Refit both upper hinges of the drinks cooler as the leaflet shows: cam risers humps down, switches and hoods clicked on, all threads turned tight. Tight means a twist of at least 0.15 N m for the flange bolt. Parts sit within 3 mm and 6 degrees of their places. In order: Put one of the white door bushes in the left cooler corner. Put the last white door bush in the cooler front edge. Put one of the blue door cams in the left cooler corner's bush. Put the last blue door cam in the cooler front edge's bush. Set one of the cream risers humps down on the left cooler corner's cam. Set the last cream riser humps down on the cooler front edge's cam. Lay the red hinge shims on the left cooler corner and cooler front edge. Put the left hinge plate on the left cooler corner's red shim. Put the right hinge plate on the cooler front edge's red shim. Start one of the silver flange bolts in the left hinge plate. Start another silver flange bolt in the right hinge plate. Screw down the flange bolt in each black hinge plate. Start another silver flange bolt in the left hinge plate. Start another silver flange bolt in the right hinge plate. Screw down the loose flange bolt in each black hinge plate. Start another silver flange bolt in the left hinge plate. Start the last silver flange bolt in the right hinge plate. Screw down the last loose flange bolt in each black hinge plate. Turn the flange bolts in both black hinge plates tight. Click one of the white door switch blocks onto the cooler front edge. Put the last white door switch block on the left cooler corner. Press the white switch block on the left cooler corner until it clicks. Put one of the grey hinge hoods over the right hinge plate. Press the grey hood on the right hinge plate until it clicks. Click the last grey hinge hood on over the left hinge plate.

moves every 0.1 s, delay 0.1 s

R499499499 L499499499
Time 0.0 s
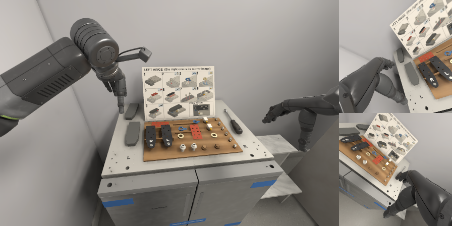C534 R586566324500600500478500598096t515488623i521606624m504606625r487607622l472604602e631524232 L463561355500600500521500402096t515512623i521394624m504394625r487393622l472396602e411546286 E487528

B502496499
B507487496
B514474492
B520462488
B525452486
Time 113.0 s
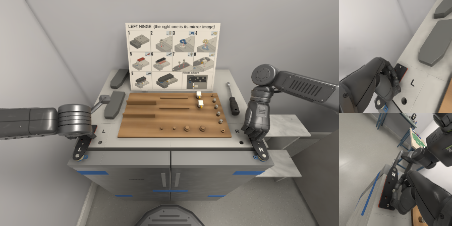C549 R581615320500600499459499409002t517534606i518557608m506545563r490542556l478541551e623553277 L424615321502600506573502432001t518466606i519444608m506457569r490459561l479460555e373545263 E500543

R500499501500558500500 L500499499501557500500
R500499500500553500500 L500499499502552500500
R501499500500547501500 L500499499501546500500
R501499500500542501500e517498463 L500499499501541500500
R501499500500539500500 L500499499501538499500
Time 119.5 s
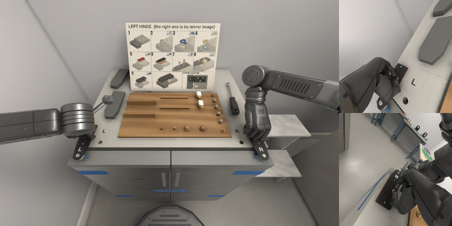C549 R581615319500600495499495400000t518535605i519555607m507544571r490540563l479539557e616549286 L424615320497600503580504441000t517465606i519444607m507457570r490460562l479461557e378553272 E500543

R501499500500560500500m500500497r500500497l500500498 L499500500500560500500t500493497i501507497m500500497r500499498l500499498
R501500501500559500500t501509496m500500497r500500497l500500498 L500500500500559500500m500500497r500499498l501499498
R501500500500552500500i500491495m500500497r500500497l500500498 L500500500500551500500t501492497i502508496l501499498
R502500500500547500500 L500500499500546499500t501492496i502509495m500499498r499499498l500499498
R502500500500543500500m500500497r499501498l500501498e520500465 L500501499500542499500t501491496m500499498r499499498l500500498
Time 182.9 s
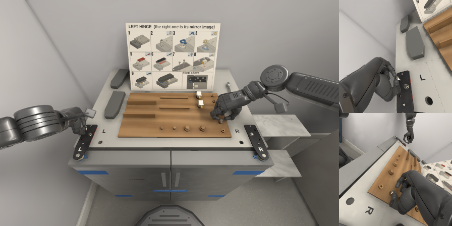C549 R555611335492600500400492500007t517531606i518563608m507543574r490540566l479539559e625550275 L419612327494600506533507406002t518466606i519444608m507455564r490458558l478459552e368554251 E500543

R500503499 L500504499
R500503499 L500505499
R500503499 L500505499
R500503499 L501503499
L500501499
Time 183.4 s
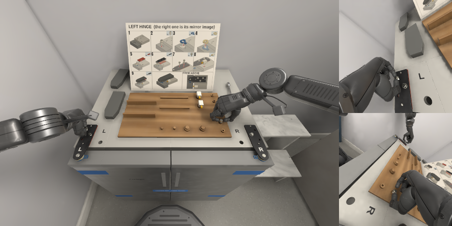C549 R554613335492600500400492500007t517531606i518563608m507543574r490540566l479539559e625551276 L419615326493600505533507406002t517466607i519444608m507455564r490458558l478459552e368554252 E500543

hold
Rt500503500i500497500
Rt500505500i500495500
Ri500495500
Ri501494500
Rt500497500i501494500m499500501
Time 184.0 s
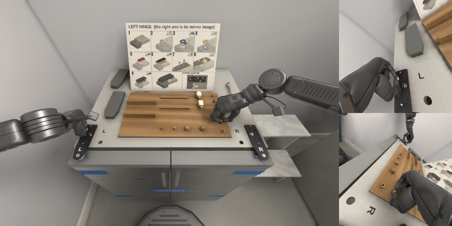C549 R554613335492600500400492500002t517534606i518559608m507543574r490540566l479539559e624551276 L418615327493600505533507406002t518466607i519444608m507455564r490458558l478459552e368554252 E500543

Rt500497500i500499499
Rt501502498i501497497m500500499l500501500
Ri501497497m500500497r500501498l500501498
Rt501506498i501495498r500500497l501500497
Rt500505498m500500497l501500497
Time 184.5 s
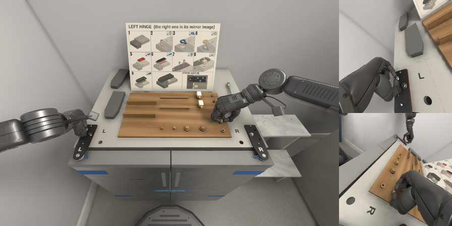C549 R554613335492600500400492500001t518534606i519557608m506543572r490540565l478539558e624551276 L418615326493600505533507406002t518466607i519444608m507455564r490458558l478459552e368554252 E500543

Rt500506498i501493497m500500497r500500497
Rt500507497i501492496m500500497r500500497l500501498
Ri501491495m500500497l500501498
Rt500508496m500500497r500500497l500501498
R501497499
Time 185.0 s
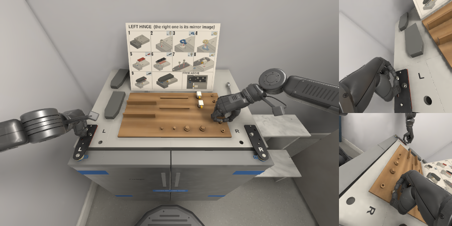C549 R554613335492600500400492500001t518534606i518556608m506543568r490540560l479540554e624551276 L418615327493600505533507406002t518466606i519444608m507455564r490458558l478459552e368554252 E500543

R501493499t501509496i502490494m500500497r500501498l500501498
R500487500
R500483500500499500500
R503481499500492500500m500501498r500501498l500501499
R509482497500479500500e492494510
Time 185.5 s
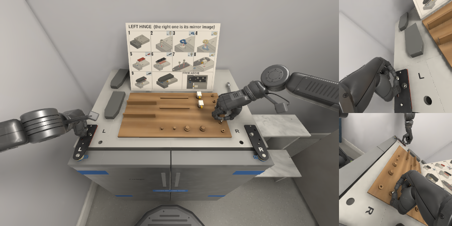C549 R555609335492600500400492500001t518534606i518556608m506543564r490541558l478541552e625550275 L418615326493600505533507406002t518466607i519444608m507455564r490458558l478459552e368554252 E500543

R516485495500468500500e488496515
R521490493500465500500r499501499l500500499e487498516
R524495492500464500500e487500515
R526497492500464500500e487499514
R526499491499464500500e487499513
